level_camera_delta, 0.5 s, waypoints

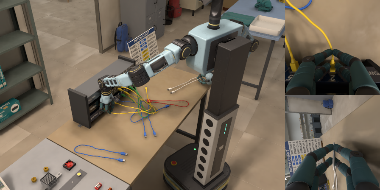R 444 1181 1850, -60 36 72, 23 93 -28, 0, tips 19 -3 131, 19 8 132, -19 5 131, -19 -4 131. L -220 1152 1413, 1 100 0, -54 0 -84, 0, tips 19 6 131, 19 -8 132, -19 -11 130, -19 12 131. Base. Camera 1219, 0 59 81, 100 0 0

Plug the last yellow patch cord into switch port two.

R500500500t499521484i500467473m500470474r500531474 L499499501501501501501t500478484i500534473m500533477r500466476 B500500500
